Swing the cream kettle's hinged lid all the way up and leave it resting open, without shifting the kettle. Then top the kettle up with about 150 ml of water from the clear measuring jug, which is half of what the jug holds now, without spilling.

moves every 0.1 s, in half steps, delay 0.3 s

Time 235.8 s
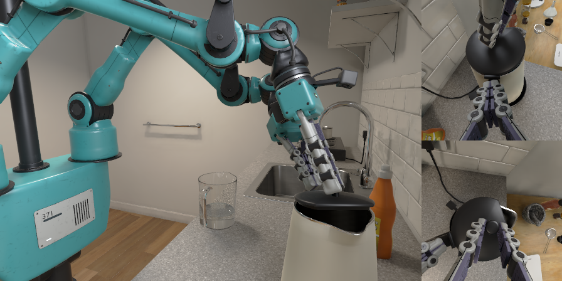C510 R548534348527589463444483419022e428448380 L549541371514571431402500481000e456444446

R498482515473500501500 L514436598504502499540
R499480519467500501500 L521444610504504501540
R498480521463500502500 L528452619504506501540
R498480523461498503500 L529456623504508501540
R499480525461498503500 L525458624504508499540
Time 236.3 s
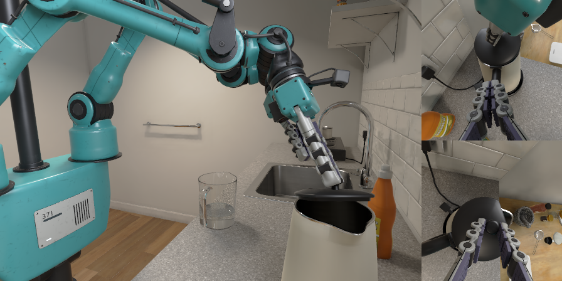C510 R548531350526581448444469423022e429449385 L550528388513572432402500482018e450437454

R499482525461498503500 L519458624504508499540
R499484525461500503500 L514458623504508499540
R498484528461500503500 L511456624504508501500
R498486528461500503500 L507456625502508501500
R498488528461500503500 L502456624502506501500
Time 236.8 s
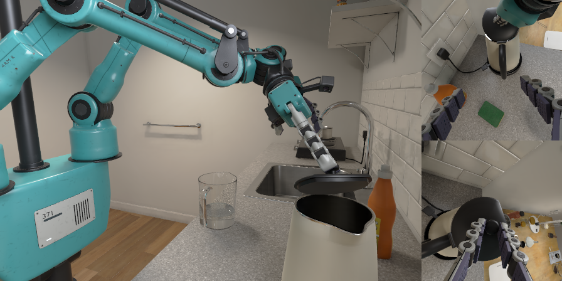C510 R548527355525563427445447436022e432453392 L556520414509574433401501487103e450436463

R498490528461500503500 L497456626502506499500
R498492528463500502500 L490454626500508500500
R498494528463498502500 L485454623500508500500
R498496528463498502500 L481452622498508501500
R499496527461498503500 L477452621498508501500
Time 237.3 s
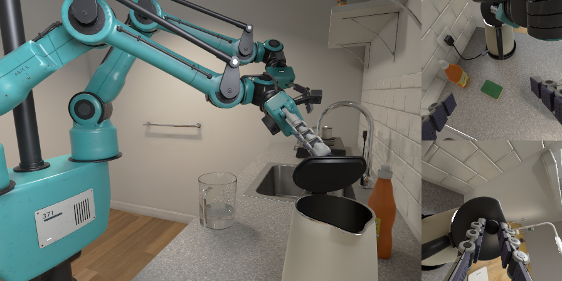C510 R548526361523539411446429455022e437461399 L557511440505575434400501492116e450436472

R499498527462500505500 L472452618498508501500
R499500525464500504500 L471456608498508501500
R498500523468500503500 L470460592498506501500
R497500520471498502500 L474466570
R499500517476500503500 L477474550498504501500
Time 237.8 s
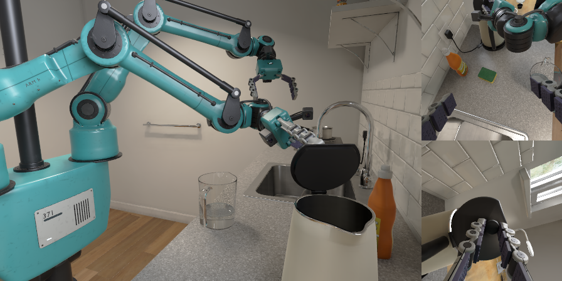C510 R549526367523513403448418477023e442473405 L552502466501574433400500498116e449437481

R498500513482500501500 L485482529
R498500509488500501500
R497498505
L496496499
R496498501498500501500
